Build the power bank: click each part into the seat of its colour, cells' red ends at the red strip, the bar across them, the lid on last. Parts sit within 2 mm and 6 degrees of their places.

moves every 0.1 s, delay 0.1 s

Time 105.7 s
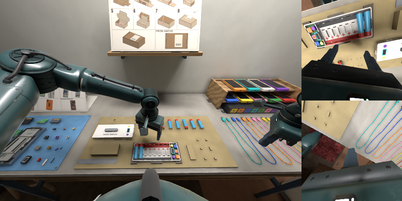C538 R602594301500600500569500572000e631545232 L497609324501600500406501533079e427525311 E500538

L518500526500442500500e524502503
L518503526500442500500e525502502
L518504525500442500500e526502501
L518505525501442500500
L518506526501443500500
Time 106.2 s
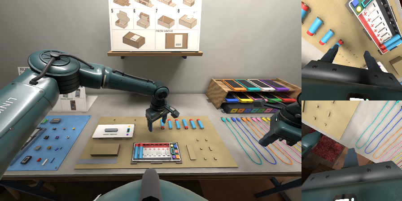C538 R602594301500600500569500572000e631545232 L507609338501600500426500433079e440526312 E500538

L517507523500448500500
L514507520500455500500e524510499
L509505514501468500500e519505499
L506503508501480500500
L503501504500491500500
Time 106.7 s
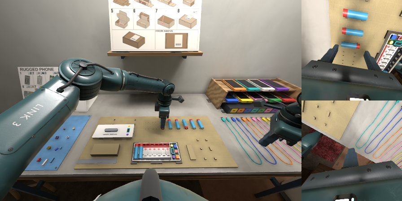C538 R602594301500600500569500572000e631545232 L514612348501600500495500400079e453531311 E500538

L501501501500497500500
hold
hold
hold
L499505501
L499511501
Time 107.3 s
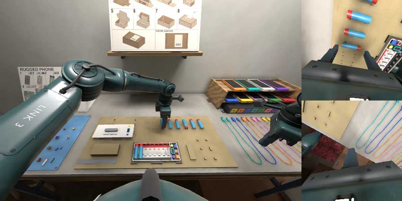C538 R602594301500600500569500572000e631545232 L514613348501600500501500400079e454532311 E500538

L500514501
L501512500
L500508500
L500505500
L500503500
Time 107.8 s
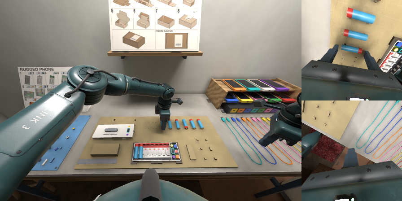C538 R602594301500600500569500572000e631545232 L514618349500600500501500400079e455535312 E500538

L500502500500501500472
hold
hold
hold
hold
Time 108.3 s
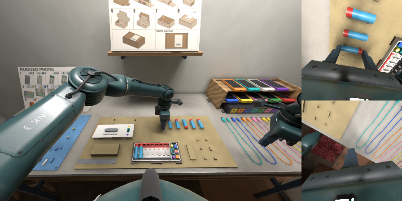C538 R602594301500600500569500572000e631545232 L514619349501600500500500400065e455536312 E500538

hold
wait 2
L500494500
L500488499500501500500
L498484496500507500500
L495484492500517500500
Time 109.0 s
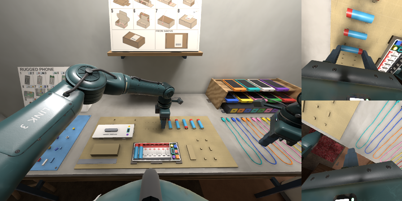C538 R602594301500600500569500572000e631545232 L514616348501600500498500400064e454535312 E500538

L491487485500535500500e483485500
L487491478500550500500e478485500
L485493475500557500500e475488500
L485494475500558500500e474493500
L485496474500558500500e476496500
